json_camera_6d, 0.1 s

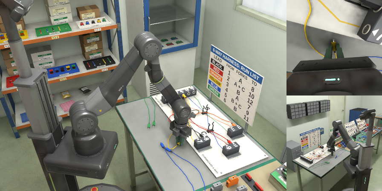R 195 252 1459, 3 82 57, 67 40 -63, 13. Base. Camera 1054, -4 -82 -56
{"arm": {"position": [0.195, 0.252, 1.459], "rotation": [0.743, -0.399, 0.537, 0.668, 0.403, -0.625], "gripper": 0.013}, "base": [0.000, 0.000, 0.000]}

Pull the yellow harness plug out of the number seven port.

{"arm": {"position": [0.195, 0.252, 1.459], "rotation": [0.743, -0.399, 0.537, 0.668, 0.403, -0.625], "gripper": 0.032}, "base": [0.000, 0.000, 0.000]}
